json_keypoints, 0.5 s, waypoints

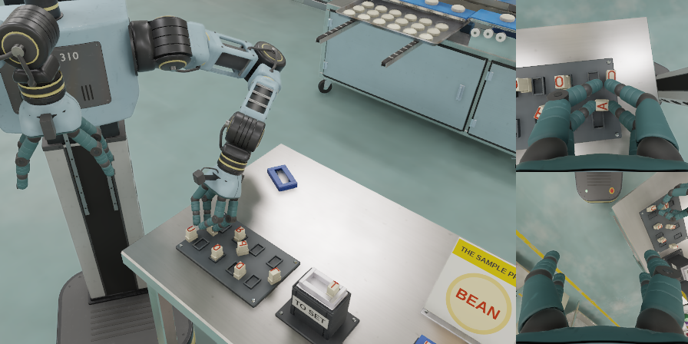R 411 27 316, 0 0 -100, 0 100 0, 112, tips 19 -66 131, 19 66 131, -19 66 131, -19 -66 131. L 322 258 49, 22 -45 -87, -89 -45 0, 2, tips 19 11 129, 19 -7 128, -19 -15 131, -19 16 131. Base. Camera 1083 154 813, -75 21 -63, 26 97 2
{"right": {"points": [411.2, 27.2, 435.6, 410.9, -38.9, 315.7, 410.9, 92.8, 315.5], "thumb": [18.6, -65.8, 131.2], "index": [18.6, 65.7, 131.2], "middle": [-18.6, 65.7, 131.2], "ring": [-18.6, -65.7, 131.2]}, "left": {"points": [295.3, 311.4, 152.6, 311.9, 252.9, 48.6, 331.3, 262.6, 48.5], "thumb": [18.6, 10.7, 129.1], "index": [18.6, -7.1, 128.1], "middle": [-18.6, -15.0, 130.7], "ring": [-18.6, 15.7, 130.8]}, "base": [0.0, 0.0, 0.000]}

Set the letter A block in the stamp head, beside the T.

{"right": {"points": [411.2, 27.2, 435.6, 411.0, -38.8, 315.6, 411.0, 92.9, 315.5]}, "left": {"points": [313.5, 318.1, 204.5, 333.4, 264.0, 98.7, 350.5, 275.2, 98.2], "thumb": [18.6, 10.3, 128.9], "index": [18.6, -6.3, 127.7], "middle": [-18.6, -5.3, 127.2], "ring": [-18.6, 6.8, 127.4]}, "base": [-0.1, -0.1, 0.000]}
